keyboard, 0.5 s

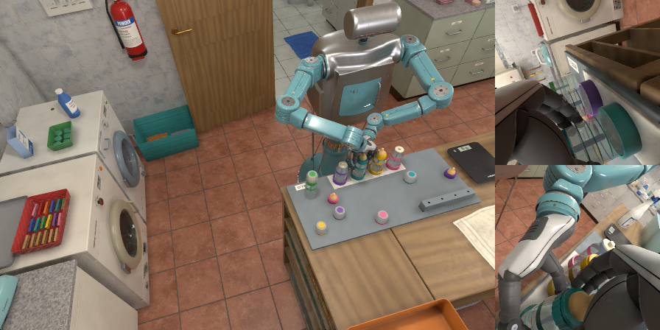R 408 1071 893, -1 100 0, 93 1 37, 56, tips 15 11 124, 21 82 125, 4 82 125. L 407 1128 897, 6 47 -88, 100 0 7, 45, tips 14 -16 124, 21 -76 125, 4 -76 126. Base. Camera 2063, -7 76 64, 100 9 0

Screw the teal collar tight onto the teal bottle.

R> a1 s1 q53 x10 thumb 1 5 0 index 0 -5 0 middle 0 -5 0 L> x15
